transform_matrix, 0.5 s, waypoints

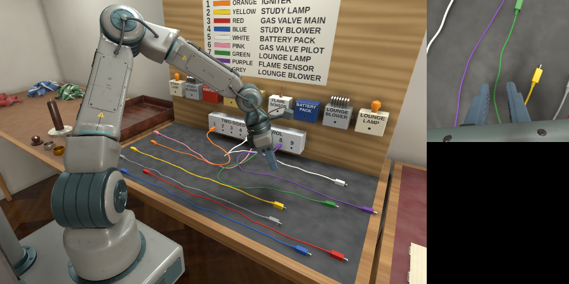R 519 -195 103, 16 -34 -93, -90 -44 0, 22. Base. Camera -131 -440 528, 72 52 -46, 57 -82 -3
matrix: 0.411 -0.897 0.163 0.519 -0.831 -0.442 -0.337 -0.195 0.375 0.003 -0.927 0.103; gripper: 0.022
base: 0.000 0.000 0.000

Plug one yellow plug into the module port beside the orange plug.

matrix: 0.007 -1.000 -0.010 0.458 -0.928 -0.003 -0.374 -0.237 0.373 0.012 -0.928 0.048
